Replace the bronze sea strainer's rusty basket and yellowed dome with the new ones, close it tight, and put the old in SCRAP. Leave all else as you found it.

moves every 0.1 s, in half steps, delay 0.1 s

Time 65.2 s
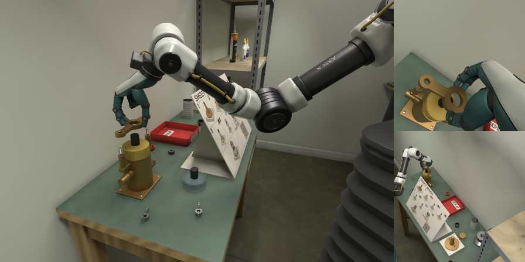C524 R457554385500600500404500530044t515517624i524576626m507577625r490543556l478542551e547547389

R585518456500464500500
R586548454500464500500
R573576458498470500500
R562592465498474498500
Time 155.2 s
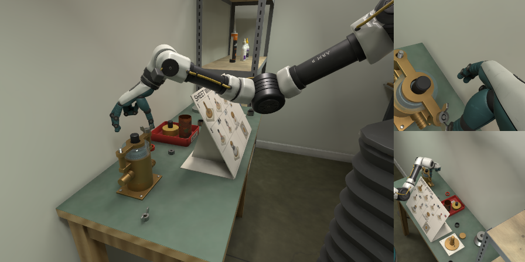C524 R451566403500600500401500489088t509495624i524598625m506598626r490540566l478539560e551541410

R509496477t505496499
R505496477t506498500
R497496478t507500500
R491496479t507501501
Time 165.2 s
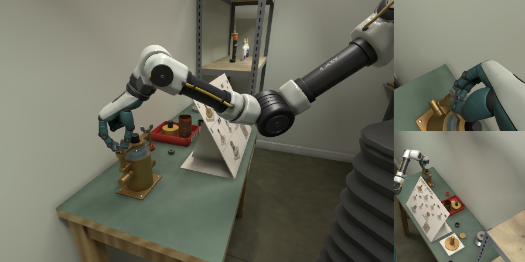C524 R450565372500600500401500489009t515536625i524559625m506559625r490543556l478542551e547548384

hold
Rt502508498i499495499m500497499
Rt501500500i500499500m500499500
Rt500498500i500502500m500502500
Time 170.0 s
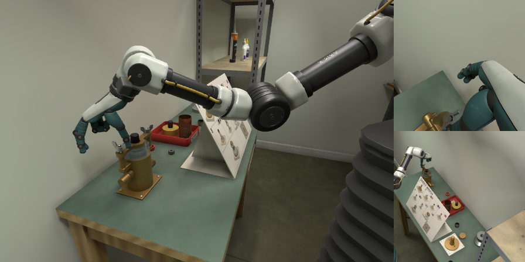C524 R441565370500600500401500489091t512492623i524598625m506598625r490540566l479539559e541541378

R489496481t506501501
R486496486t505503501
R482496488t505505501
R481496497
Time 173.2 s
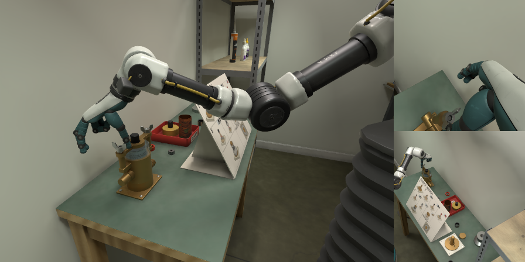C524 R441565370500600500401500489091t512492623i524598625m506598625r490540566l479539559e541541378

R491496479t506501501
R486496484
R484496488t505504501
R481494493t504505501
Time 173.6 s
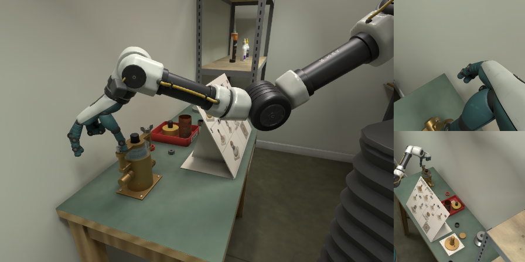C524 R438565367500600500401500489093t515490623i524598625m506598625r490540566l479539559e539539375

R482496499t503506501
R480494505t501506501
R483496510t500506501
R488496516t498506501
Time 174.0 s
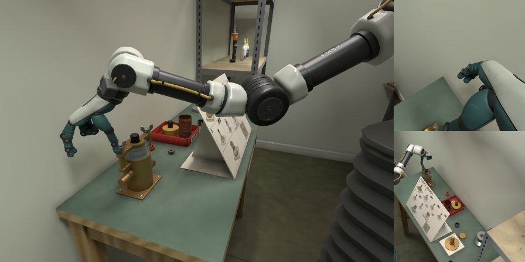C524 R435565367500600500401500489090t519493624i524598625m506598625r490540566l479539559e537535373

R493496519t497506501
R497496523
R501496524t495505501
R507496523t494504501
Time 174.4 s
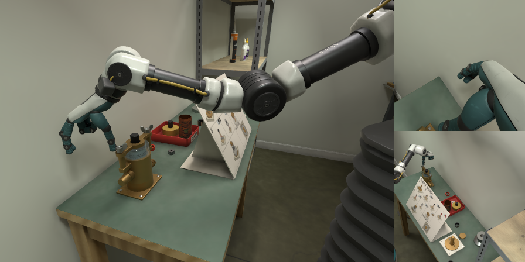C524 R433565370500600500401500489086t520497625i524598625m506598625r490540566l479539559e535533374

R513496520t492502500
R519498520t491499500
R522498515t492497499
R525498509t494495499
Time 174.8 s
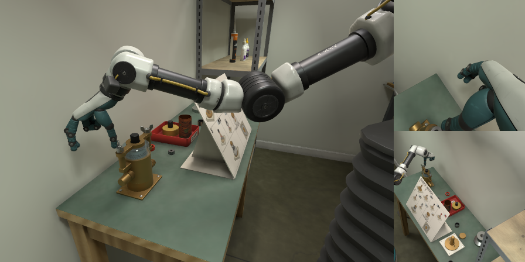C524 R434565374500600500401500489081t515502626i524598625m506598625r490540566l479539559e536534377

R527496502t496494498
R528496496t497492498
R525496490t499491498
R522496485t502491499
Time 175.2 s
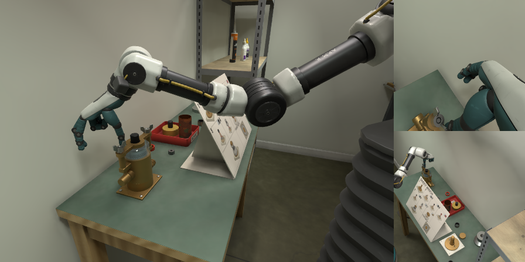C524 R438565374500600500401500489084t510499625i524598625m506598625r490540566l479539559e539539380

R518496483t503492499
Rt504494499
Rt505496499
Rt506498500
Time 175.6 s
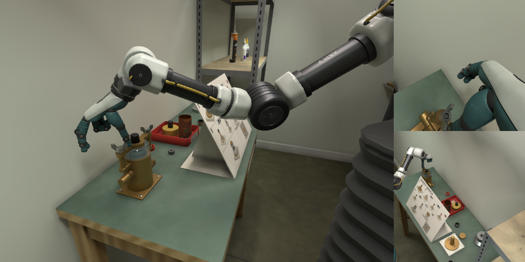C524 R440566372500600500401500489090t510493624i524598625m506598625r490540566l479539559e541541379

Rt506499500
Rt506500500
Rt505501500
R503496495t504501500
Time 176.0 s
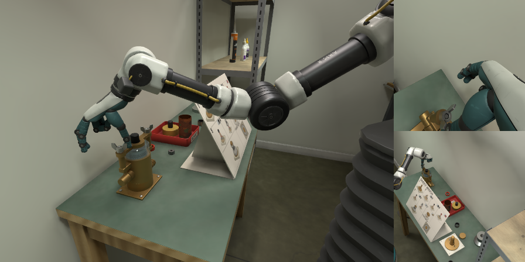C524 R441566372500600500401500489091t515492624i524598625m506598625r490540566l479539559e541541379

R505496489t504502501
R503496481t503502501
R501496478
R499496476t503502501
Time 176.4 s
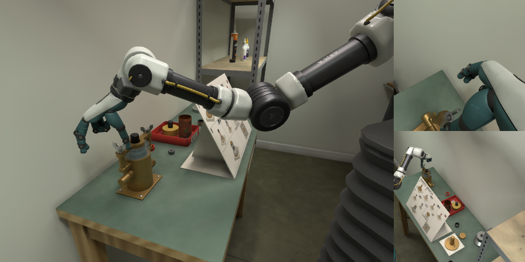C524 R441566371500600500401500489090t515493624i524598625m506598625r490540566l479539559e541541378

R493496479t503502500
R489496481t503503501
R484496486
R482496490t503504501
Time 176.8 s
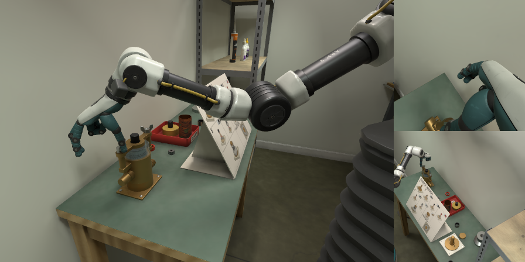C524 R439566367500600500401500489090t516493624i524598625m506598625r490540566l479539559e540540375

R481496497
R480496503t501505501
R483496510t500505501
R486496514t499505501
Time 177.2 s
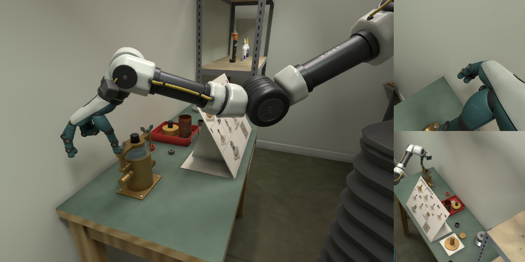C524 R435566366500600500401500489089t518494624i524598625m506598625r490540566l479539559e537536373

R491496519t498505500
R493494519t497505500
R499496522t495504500
R505496522t494503500
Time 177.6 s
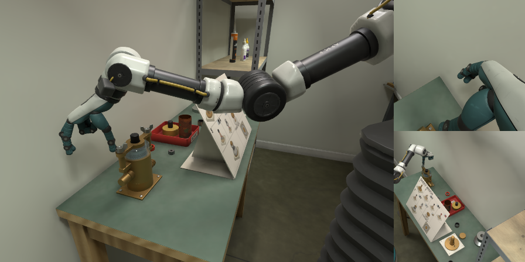C524 R433566370500600500401500489085t520498624i524598625m506598625r490540566l479539559e535533373

R513498520t493501500
R517496520t492500500
R521496517t492498500
R524496511t494495499
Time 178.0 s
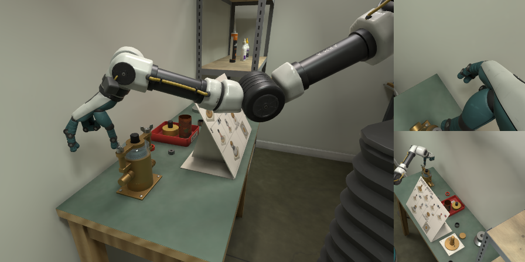C524 R433566373500600500401500489082t517501625i524598625m506598625r490540566l479539559e536534376

R527498504t496494499
R528498498t497493498
R525498494t499491498
R523496489t501491498
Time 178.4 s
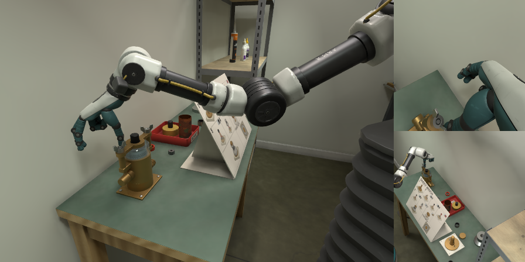C524 R437566374500600500401500489083t511501625i524598625m506598625r490540566l479539559e539538379

R518496483
R515496478t504494499
R509496477t505495500
R505496475t506497500
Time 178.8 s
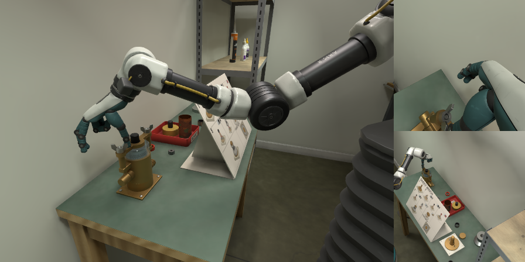C524 R440566372500600500401500489089t510494623i524598625m506598625r490540566l479539559e541541379

R499496476t506499500
R495496478t506501500
R489496481t506502501
R486496484
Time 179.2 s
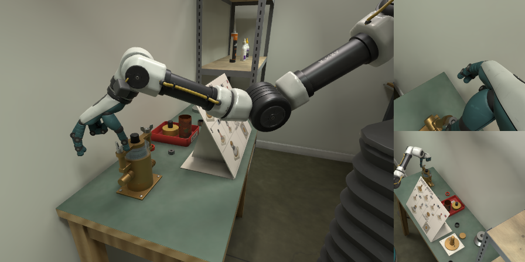C524 R440566368500600500401500489092t514491623i524598625m506598625r490540566l479539559e540540376

R482496490t505504502
R481496497t504505502
R484496500t503507502
R486496502
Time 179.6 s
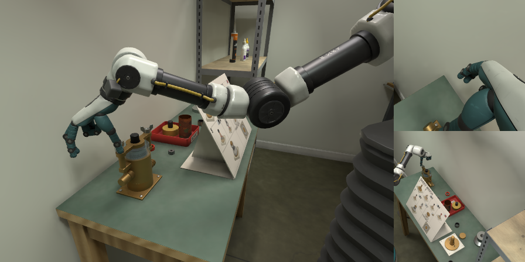C524 R436566366500600500401500489093t518491624i524598625m506598625r490540566l479539559e538537373

R489496506t500508501
R491496507t498508501
R493496511t497508501
R493494511t496508501
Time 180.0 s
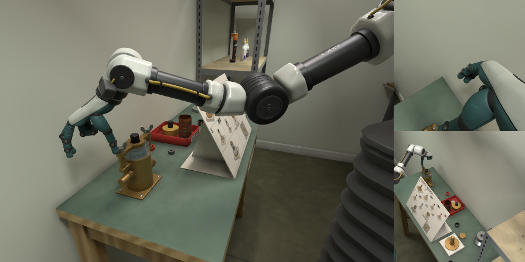C524 R434566367501600500401500489090t520493624i524598625m506598625r490540566l479539559e536534373

R495494511t495508501
Rt493509501
Rt492510501
R499494506t491510501
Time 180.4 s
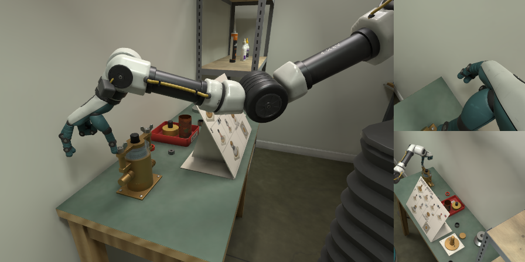C524 R433566368500600500401500489090t521493624i524598625m506598625r490540566l479539559e535533373

Rt490510501
Rt489511501
Rt488511501
R501494504t487511501
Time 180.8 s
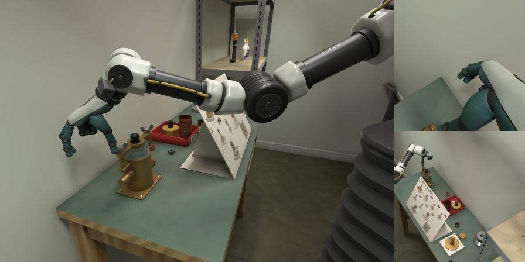C524 R433566368500600500401500490089t519494624i524598625m506598625r490540566l479539559e535533373

R506494497t487512501
R511492492t487512501
R515490490
R515478490
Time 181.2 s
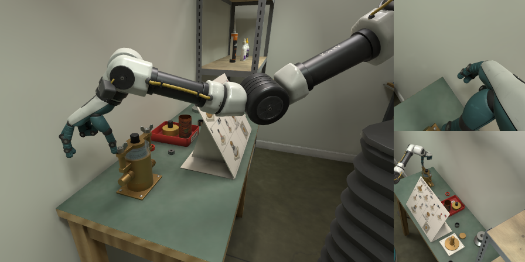C524 R434566366500600500401500490087t514497624i524598625m506598625r490540566l479539559e536534372

R513458492
R518446501t496504500
R530450514t498500500
R551458529t504495500
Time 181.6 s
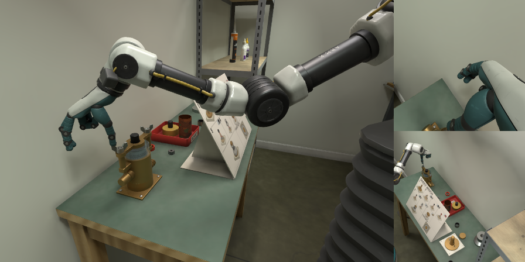C524 R437560366500600500401500489079t507505625i524598625m506598625r490540566l479539559e537536372

R566456539t507492499
R579450545t507493499
R584446549
R584446551
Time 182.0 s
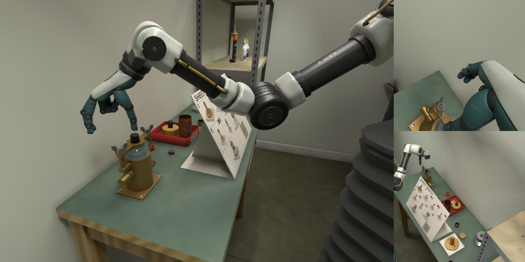C524 R449552373499600500401499489086t513497624i524598625m506598625r490540566l479539559e542542382

R584446551t501499500
R584446551
R582448549
R573454542
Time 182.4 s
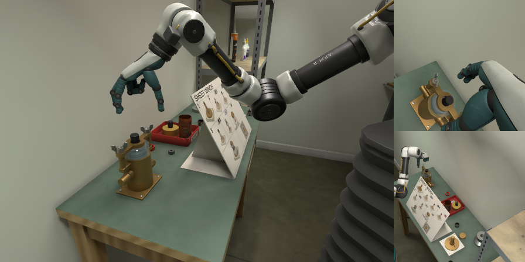C524 R464542383499600500401499489088t515495624i524598625m506598625r490540566l479539559e548543401

R559460534
R541472520
hold
hold
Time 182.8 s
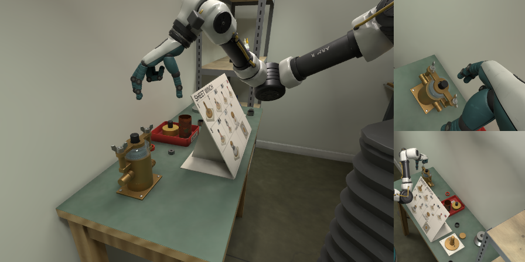C524 R474536389500600500401500489088t515495624i524598625m506598625r490540566l479539559e555535422

hold
hold
hold
hold
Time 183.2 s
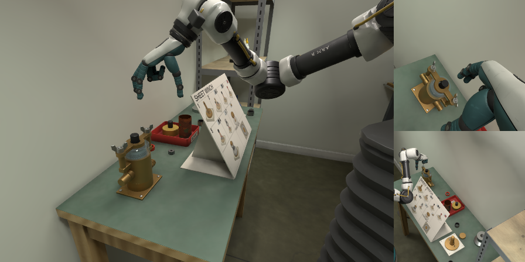C524 R474536389500600500401500489088t515495624i524598625m506598625r490540566l479539559e556534424

hold
hold
R500498498
hold
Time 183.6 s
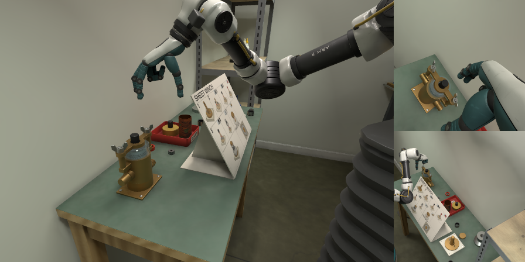C524 R474536389500600500401500489088t515495624i524598625m506598625r490540566l479539559e556534424

hold
R502496498
hold
hold
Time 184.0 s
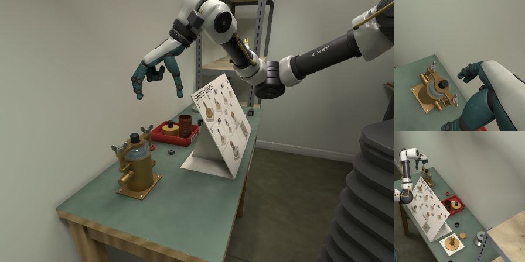C524 R474536389500600500401500489088t515495624i524598625m506598625r490540566l479539559e556534424

hold
hold
hold
hold
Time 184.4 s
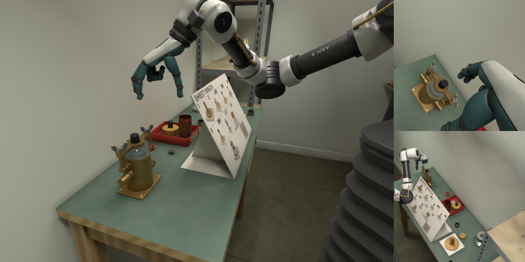C524 R474536389500600500401500489088t515495624i524598625m506598625r490540566l479539559e556534424

hold
hold
hold
hold
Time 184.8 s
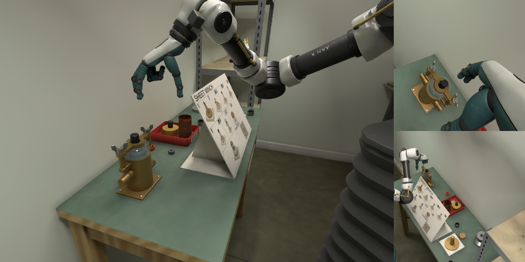C524 R474536389500600500401500489088t515495624i524598625m506598625r490540566l479539559e556534424

hold
hold
hold
hold
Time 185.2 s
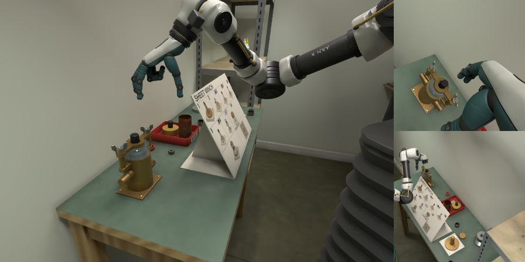C524 R474536389500600500401500489088t515495624i524598625m506598625r490540566l479539559e556534424

done
